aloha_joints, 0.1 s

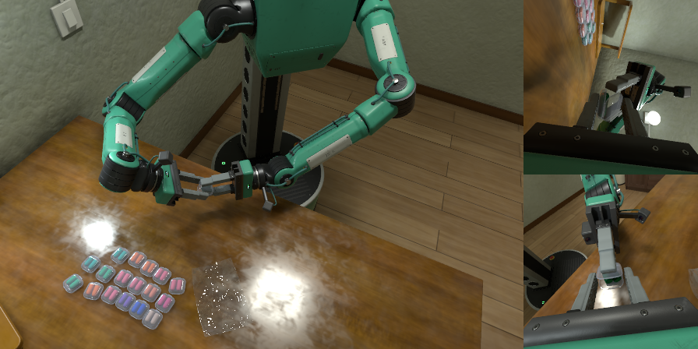R joints 6 53 13 98 -69 99 -72, 477 -425 113, 5 83 -56, 100 -6 1, 41. L joints 81 -15 -116 69 71 25 -73, 478 -412 112, -7 -100 -2, 1 -2 100, 36. Torso joints 544. Camera 1012 -509 836, -57 27 -78, 35 93 7
[1.409, -0.256, -2.021, 1.207, 1.235, 0.441, -1.267, 0.33, 0.101, 0.932, 0.221, 1.715, -1.204, 1.731, -1.250, 0.38, 0.544]

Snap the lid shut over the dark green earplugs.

[1.407, -0.259, -2.025, 1.201, 1.231, 0.444, -1.262, 0.29, 0.100, 0.932, 0.221, 1.715, -1.204, 1.731, -1.250, 0.48, 0.544]
